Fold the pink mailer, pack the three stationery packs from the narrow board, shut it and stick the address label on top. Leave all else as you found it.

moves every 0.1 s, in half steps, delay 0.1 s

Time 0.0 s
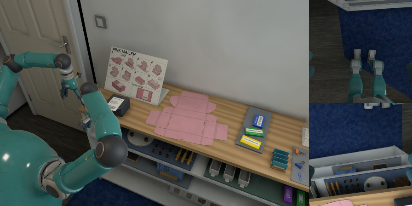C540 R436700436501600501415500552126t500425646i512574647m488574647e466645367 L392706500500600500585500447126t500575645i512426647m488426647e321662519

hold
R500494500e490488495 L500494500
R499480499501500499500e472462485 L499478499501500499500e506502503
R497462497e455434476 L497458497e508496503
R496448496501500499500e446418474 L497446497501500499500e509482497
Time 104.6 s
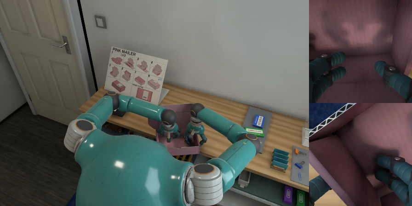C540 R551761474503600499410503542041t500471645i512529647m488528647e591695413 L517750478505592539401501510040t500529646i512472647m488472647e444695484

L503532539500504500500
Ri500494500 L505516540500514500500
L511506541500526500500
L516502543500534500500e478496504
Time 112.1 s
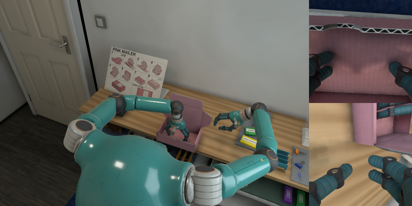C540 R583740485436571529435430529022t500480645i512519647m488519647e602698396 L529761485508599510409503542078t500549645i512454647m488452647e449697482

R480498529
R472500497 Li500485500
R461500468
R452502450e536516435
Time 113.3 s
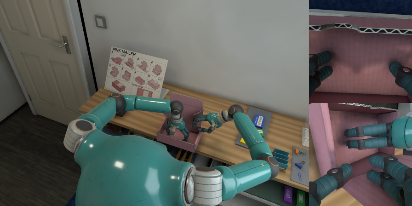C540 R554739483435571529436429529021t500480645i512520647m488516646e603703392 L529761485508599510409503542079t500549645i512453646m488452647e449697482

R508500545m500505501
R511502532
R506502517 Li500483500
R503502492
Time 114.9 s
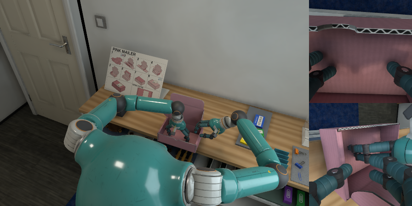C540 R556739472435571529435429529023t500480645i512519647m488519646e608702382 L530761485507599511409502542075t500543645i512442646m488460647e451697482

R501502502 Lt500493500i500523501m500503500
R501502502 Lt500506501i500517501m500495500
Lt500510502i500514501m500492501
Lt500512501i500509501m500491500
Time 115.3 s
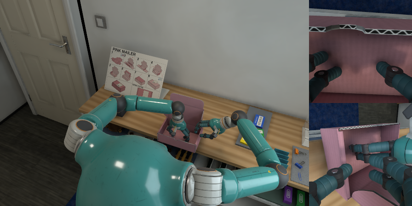C540 R556739472435571529435429529022t500480645i512519647m488519646e608702382 L530761485508599510409503542058t500532644i512450646m488465646e451697482

Lt500511501i500505501m500493500
L495514503t500509501m500495500
L495492503t500508501i500503501
R502500499499500498500t500497500i500503500m500503500 L497466504502498504500t500504500i500505501m500499500
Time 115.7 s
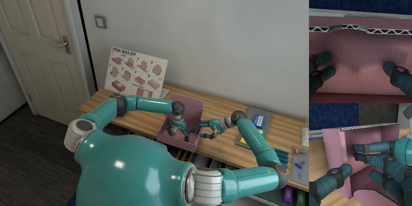C540 R556739472435571529435429529022t500480645i512519647m488519646e608702382 L530761485507599510409502542071t500542645i512452646m488457647e451697482

R507496492499502487500 L499444503t500501500m500501500
R512494483497502475500t500495500i500505500m500505500 L494442501t500495500i500505500m500505500
R510498480494502468500t500496500m500504500 L481452502i500505500
R506498484493504466500t500495500i500504500m500505500 L470458507t500495500i500505500m500505500
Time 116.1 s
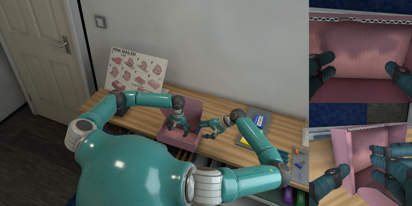C540 R558738470443577529429436530028t500477645i512522647m488522646e609699382 L529751485506599511409501541069t500543645i512457646m488457647e450692484

R497500495490504465500t500496500i500504500m500504500 L462464509t500495500i500505500m500505500
R488502503488502466500t500496500i500505500m500505500 L458468513497500499500t500495500i500505500m500505500
R475504512488502466500t500496500i500505500m500504500 L449472519491502491500t500495500i500505500m500505500
R466504516488502466500t500496500i500504500m500504500 L442476523484502481500t500495500i500505500m500505500
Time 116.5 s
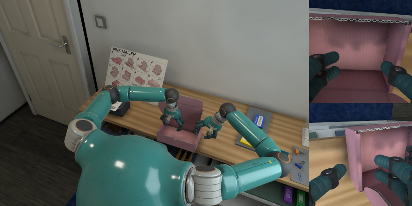C540 R558738469465590524416458535039t500472646i512527647m488527647e609692387 L521743487506599511409501541057t500537645i512463646m488463647e443688486

R457506522488502464500t500496500i500504500m500504500 L437480525479502474500t500495500i500505500m500505500e391502503
R453508527488502466500t500496500i500504500m500505500 L438486527478502473500t500495500i500505500m500505500
R449508528489502468500t500495500i500505500m500505500 L441490530477502471500t500495500i500505500m500505500
R447514529491502471500m500504500 L440498532476502472500t500495500i500505500m500505500
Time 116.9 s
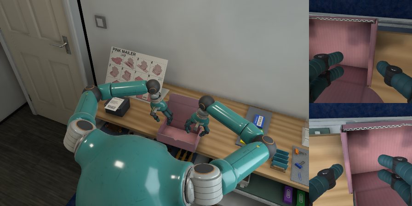C540 R548739474492598516409486540049t500466646i512533647m488533647e600688404 L508737493526596496412525541044t500531645i512469646m488469647e421688487

R454516528493500481500t500494500i500506500m500506500 L437502540478502471500t500496500i500505500m500505500
R461522525496500491500 L435508546477502469500t500495500i500505500m500505500
R470534521498500496500t500494500i500507500m500506500 L445512543478502468500i500505500m500505500
R474546519i500504500 L458514542483502468500t500495500i500505500m500505500
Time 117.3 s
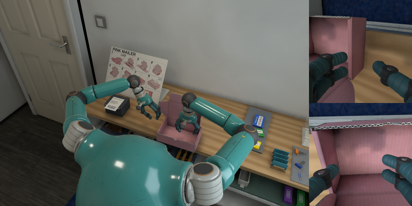C540 R540742479504599511409499541060t500461646i512538647m488538647e588687418 L496737501544588482420548537034t500526645i512474646m488474647e401692482

R478558519t500494500i500506500m500506500e475524516 L471514542485500467500i500504500m500505500
R482562517e477524513 L484510547486500471500t500497499m500503499
R485560516t500494500i500506500m500506500 L502506552492500482500t500490497i500507498m500508498
R489554514 L517500556t500497499i500502499m500502499
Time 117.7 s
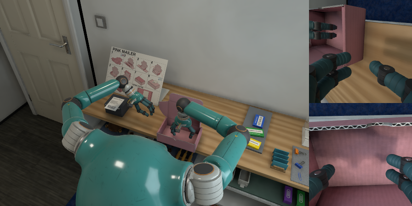C540 R535755484505599511409500540073t500454646i512544647m488544647e582692421 L490739512564571472435570529024t500520645i512479646m488480646e396699478

R494546507 L527498558t500493498i500506499m500506499
R498534501 L530498554t500504502i500499501m500498501
R503524496 L518500534
Ri500503501 Lt500505502
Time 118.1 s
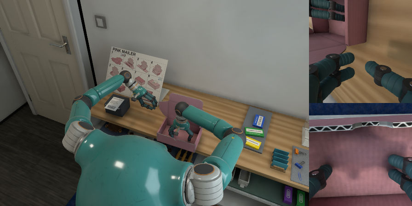C540 R533761485503599512408498540079t500451645i512546645m488548647e579696422 L495738523565570471436571529016t500516644i512483646m488484646e408699482

R503522496
Ri500504502
hold
Ri500505502
Ri500505502 L500498504
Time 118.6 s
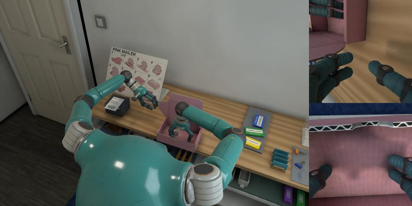C540 R533761485503599512408498540079t500451645i512546645m488548647e579696422 L495739523565571471436571529021t500520646i512482646m488482646e409699482

Ri500506503 L501496506
hold
Ri500507503
hold
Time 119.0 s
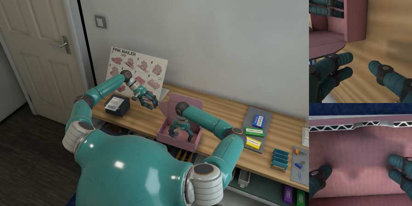C540 R533761485502599512408497540079t500451645i512546646m488548647e579696422 L495738524565571471436571529021t500520646i512482646m488482646e410699483

Ri500508502
L515500508
Ri500509501 L539500517
Rt500499501 L548500513500498500500
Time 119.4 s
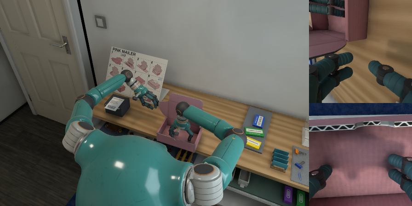C540 R533761485502599512408497540078t500451645i512546647m488548647e580696421 L496738524565571471436571529021t500520646i512482646m488482646e411699483

Ri500510501 L535500499
Ri500510501 L516502473e480500496
L502502442
Ri500511501 L497500427
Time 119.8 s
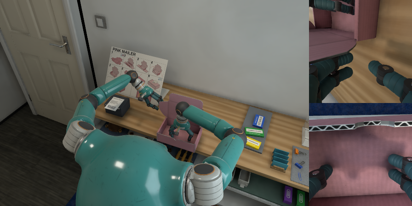C540 R533761485503599512408498540078t500452646i512546647m488548647e580696422 L503738521565571472435571529021t500520646i512482646m488482646e415699484

Rt500498500i500511500 L500502420i500499501
Ri500512500 L513500430i500497501
L529500444i500496502
Ri500512500 L543500460i500495501
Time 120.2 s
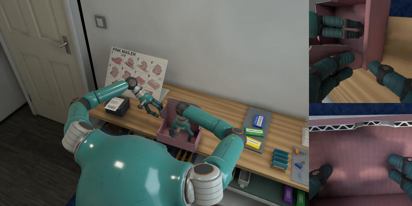C540 R533761485503599512408498540078t500452646i512546647m488548647e580696422 L504738506565571472435571529020t500520646i512484646m488482646e404701480

Ri500513500 L551502472i500495501
Rt500497499 L550502490i500499500m500496501
L547500511i500501500m500495502
Ri500513500 L540500528
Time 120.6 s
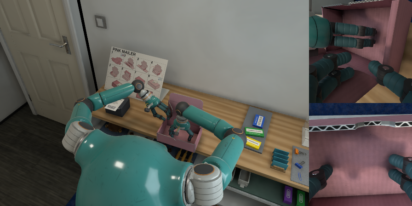C540 R534761485503599512408498540079t500451645i512547646m488548647e579696422 L514738501565570472436571528021t500520646i512479647m488484646e409703481

Ri500513501 L530502535m500495502
L518502529
Lm500496501
Ri500514501 L494500496e487494500
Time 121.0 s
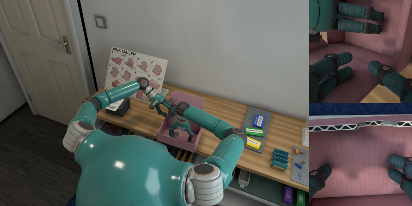C540 R534761485502599512408497540080t500450645i512547646m488548647e580696421 L519738506565570471436571529022t500520646i512481647m488482647e418702483

Rt500499501 L477500480m500496500e464496495
L460502466e444500489
Ri500514500 L447502457
L446504459
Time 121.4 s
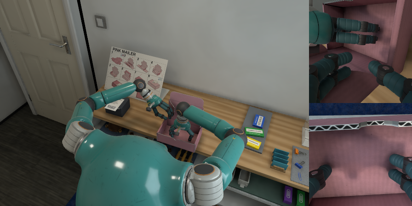C540 R534761485502599512408497540080t500450645i512548647m488548647e580696421 L515738502565571472436571529023t500520646i512481647m488479647e411702482

L452502469m500501500
L470502483m500502500
L486502493m500503500
hold
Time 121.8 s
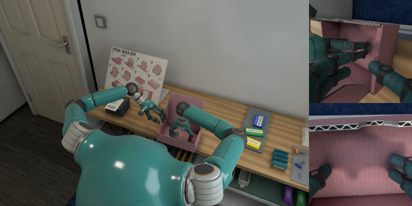C540 R534761485502599512408497540080t500451646i512548647m488548647e580696421 L505738494565571472436571529023t500520646i512481647m488479647e399702478

hold
hold
hold
hold
L500504504
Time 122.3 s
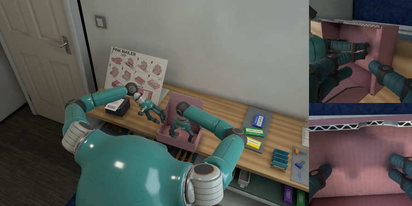C540 R534761485502599512408497540080t500451646i512548647m488548647e580696421 L505738494565571472436571529022t500520646i512481647m488481647e399702478

Ri500515499
L499504503
Rt500499500
hold
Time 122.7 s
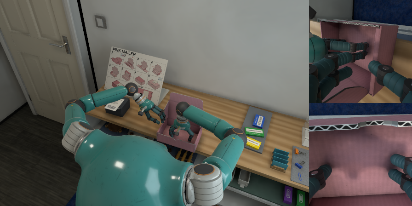C540 R534761485503599512408498540081t500450646i512549646m488548647e580696421 L505739494565571472436571529022t500520646i512481647m488481647e399702478

R499520498t500497500i500516499m500503500 L498502501t500505500i500496500m500495500
R497512499t500496500 L493500499504500503500
R496502502i500515499 L485496496509498505500
R501492511t500496500i500508499 L476494491511498506500t500506500i500494500m500494500
R507486519503500496500i500501500m500501500 L471494485512498507500t500504500i500496500m500496500
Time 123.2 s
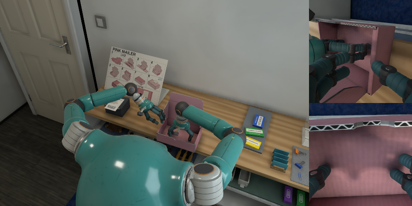C540 R533761485503599511408499540089t500449646i512560646m488550647e579696422 L504739494564572473435570530029t500524646i512478647m488477647e397701478

R510488531510494493500t500504500i500496501m500498500 L468492484515498508500t500508500i500491500m500491500
R512498536517488490500t500512500i500489502m500493500 L467494482516498510500t500503500i500496500m500496500
R512504536523486487500t500501500i500490501m500501500 L466494483516496510500t500509500i500490500m500491500
R513506532521488488500i500494500 L463494482516496510500t500504500i500496500m500497500
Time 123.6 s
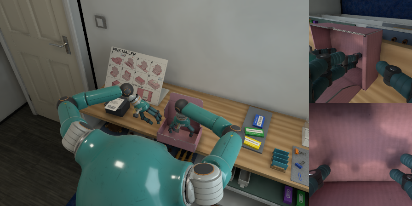C540 R535759492508598518407501536086t500451646i512561646m488548647e578694424 L496736491560578484430561536044t500531646i512470647m488470647e390695476

R512506530512496492500i500496500 L465494481517498512500t500511500i500489500m500490500
R512508525505504497500t500499500m500499500 L466494483517498512500t500504500i500497500m500496500
R509508514t500509500i500492501m500492500 L469496486515498508500t500510500i500490500m500489500
R504504505t500503500i500498500m500498500 L472496487512498507500t500504500i500496500m500496500
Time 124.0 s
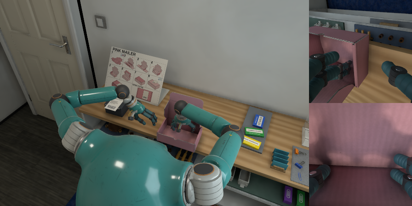C540 R538759498513595528406503533087t500448646i512554647m488550647e577694424 L490735488554584495425552541059t500539646i512463647m488463647e384689474

Rt500506500i500495500m500497500 L477496489511498508500t500511500i500489500m500489500
Rt500504500i500494500m500498500 L482498491508498507500i500491499m500491499
Rt500494500i500501500m500504500 L491500495
Rm500505500
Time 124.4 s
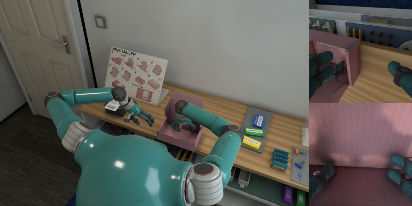C540 R539760499513595528406503534074t500455646i512548647m488546647e577694424 L483734485549587504421542544080t500549646i512453647m488452647e380686472

L500502500500500500500m500499500
L500502500
hold
hold
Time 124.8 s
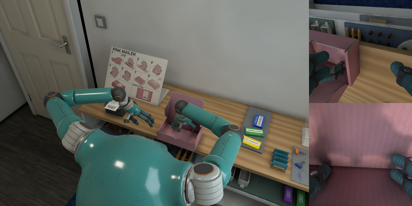C540 R539760499513595528406503534085t500448646i512550647m488550647e577694424 L483734485549587505421542545085t500551646i512449646m488449647e380685472

hold
R499504498 L499502498
hold
L499502498
hold
Ri500501500
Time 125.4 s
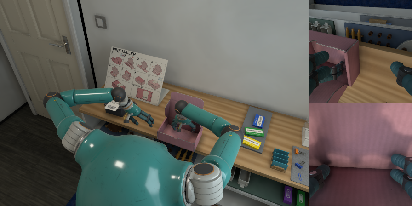C540 R539760499513595529406502534086t500448646i512550647m488551647e577694424 L483734485549587505421542545085t500551646i512449646m488449647e380685472

hold
Ri500501499
B501500500
B503500500
Ri500501500 B505500500
Ri500501500 B507500500
B508500500
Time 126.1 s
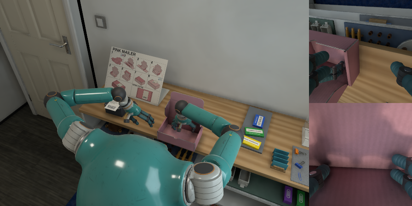C540 R539760499513595528406503534086t500448646i512551646m488551647e577694425 L483734486549587505421542545085t500551646i512449646m488449647e380685473

B508500499
Ri500501501 B509500499
Ri500500501 B510500500
B510500500
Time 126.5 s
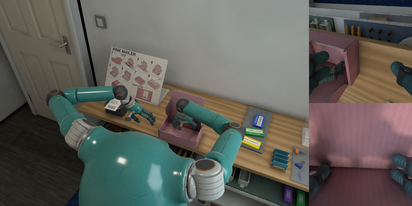C540 R540760502513595528406503534086t500448646i512552646m488551647e579694428 L485734488549587505421542545085t500551646i512449646m488449647e382685476

B510500500
B510500499
Ri500499500 B510500499
B509500500
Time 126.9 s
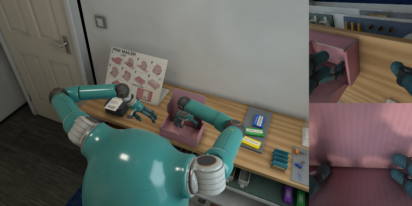C540 R543760507513595528406502534087t500448646i512552647m488551647e581694432 L487734493549587505421542545085t500551646i512449646m488449647e384685481

B509500500
B507500500
B506500500
Ri500499501 B505500500
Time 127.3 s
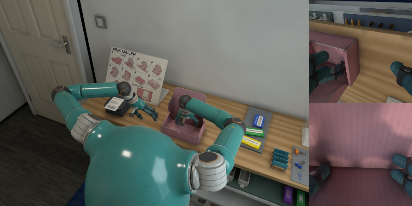C540 R544760510513595528406502534086t500448646i512552646m488551647e582694435 L489734496549587505421542545085t500551646i512449646m488449647e386685484

hold
R500502500 B501500499
B501500500
Ri500498500 B502500500
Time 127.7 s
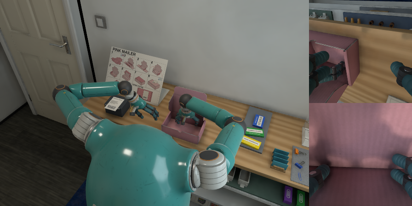C540 R545760511513595528406502534087t500448646i512552647m488551647e583694436 L489734498549587504421542545085t500551646i512449646m488449647e386685485

B503500500
B505500500
Ri500498500 B507500500
B508500499
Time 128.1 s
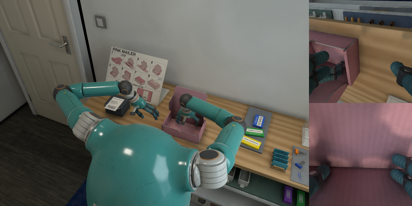C540 R545760512513595528406502534086t500448646i512551647m488551647e584694437 L490734498549587505421542545085t500551646i512449646m488449647e387685486

B509500499
B510500500
B510500500
B510500500
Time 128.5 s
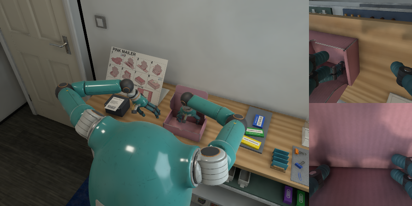C540 R547760515513595528406502534086t500448646i512551647m488551647e585694441 L492734502549587505421542545085t500551646i512449646m488449647e389685490

B510500499
B510500499
B509500500
B509500500
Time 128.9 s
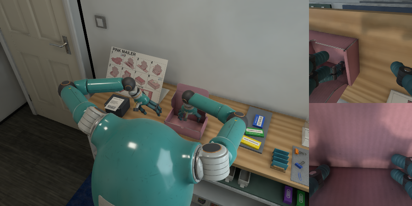C540 R549760519513595528406502534086t500448646i512550647m488551647e587694444 L494734506549587504421542545085t500551646i512449646m488449647e391685494

B507500500
B506500500
B504500500
Ri500500501 B503500500
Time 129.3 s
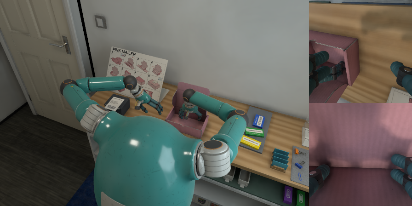C540 R551760522513595528406502534086t500448646i512550647m488551647e589694447 L495734509549587504421542545085t500551646i512449646m488449647e392685497

Ri500500501
B501500500
Ri500501500 B502500499
B504500499
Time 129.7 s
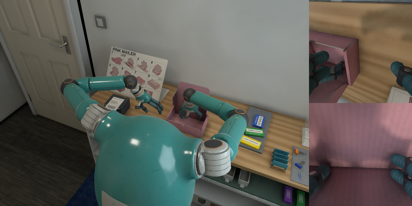C540 R551760523513595528406502534086t500448646i512550647m488551647e589694448 L495734510549587504421542545085t500551646i512449646m488449647e392685498

B506499500
B507499500
B508500500
Ri500499500 B509500500
